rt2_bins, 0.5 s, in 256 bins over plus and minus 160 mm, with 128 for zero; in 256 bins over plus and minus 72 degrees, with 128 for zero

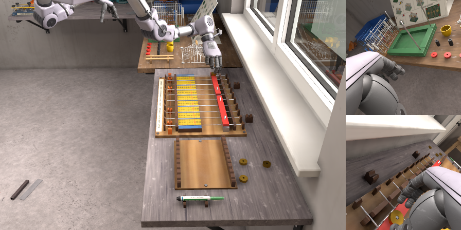R 490 -376 69, 1 -2 -100, -54 -84 1, 36, tips 15 21 124, 23 72 125, 5 73 125, -11 40 66, -27 38 60. L 487 386 190, 0 0 -100, -100 0 0, 96, tips 15 12 123, 26 -105 124, 5 -106 125, -16 -106 122, -40 -102 103. Base. Camera -790 -1170 743, 65 54 -53, 63 -77 -1

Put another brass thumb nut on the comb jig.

0 128 128 128 128 128 128 158 128 128 128 128 128 128 128 128 128 128 128 128 128 128 128 128 128 128 128 128 128 0 128 128 128 128 128 128 128 128 128 128 128 128 128 128 128 97 97 114
